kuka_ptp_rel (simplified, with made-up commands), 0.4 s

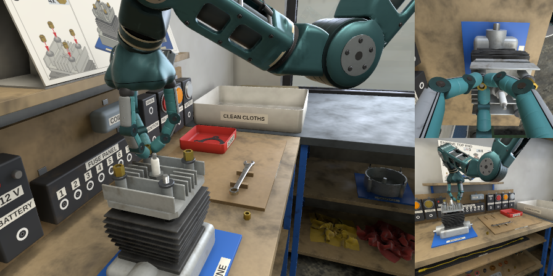R joints -53 33 87 -36 -99 -128, 425 350 1052, 0 0 -100, -98 19 0, 8, tips 0 -11 151, 7 4 152, -15 8 153. Torso joints 812. Base. Camera 81 627 1231, 58 -72 -37, -79 -62 -4

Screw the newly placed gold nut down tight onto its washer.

PTP_REL {A1 -0.05, A2 -0.40, A3 1.13, A4 0.05, A5 -0.35, A6 -0.65}
GRIP(14.2)
SET_thumb({thumb_x 0.0, thumb_y -8.9, thumb_z 1.6})
SET_index({index_x 8.8, index_y 5.5, index_z 2.2})
SET_middle({middle_x -9.9, middle_y 5.8, middle_z 1.8})
